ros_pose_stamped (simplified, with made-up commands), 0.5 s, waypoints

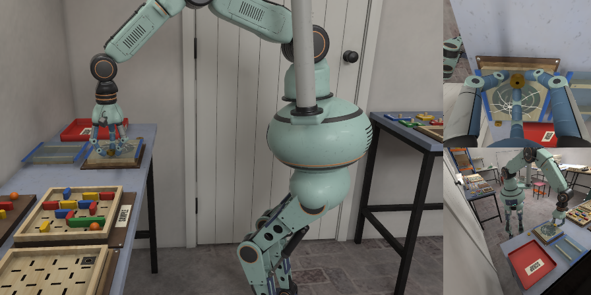R 443 397 51, 0 -1 -100, 100 6 0, 32, tips 0 -24 147, 21 12 147, -21 12 146. Base. Camera -327 1221 457, 41 -85 -34, -90 -44 2
pose: {position: {x: 0.4430, y: 0.3971, z: 0.0515}, orientation: {x: 0.684, y: 0.729, z: -0.002, w: 0.002}}
gripper: {position: 0.0316}
thumb: {thumb_x: 0.0000, thumb_y: -0.0241, thumb_z: 0.1470}
index: {index_x: 0.0205, index_y: 0.0117, index_z: 0.1467}
middle: {middle_x: -0.0207, middle_y: 0.0115, middle_z: 0.1465}
base: {forward: 0.0000, left: 0.0000, turn_left: 0.000}

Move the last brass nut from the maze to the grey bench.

pose: {position: {x: 0.4430, y: 0.3971, z: 0.0515}, orientation: {x: 0.934, y: 0.357, z: 0.000, w: 0.003}}
gripper: {position: 0.0085}
thumb: {thumb_x: 0.0000, thumb_y: -0.0139, thumb_z: 0.1471}
index: {index_x: 0.0170, index_y: 0.0099, index_z: 0.1470}
middle: {middle_x: -0.0144, middle_y: 0.0083, middle_z: 0.1466}
base: {forward: 0.0002, left: -0.0003, turn_left: 0.000}
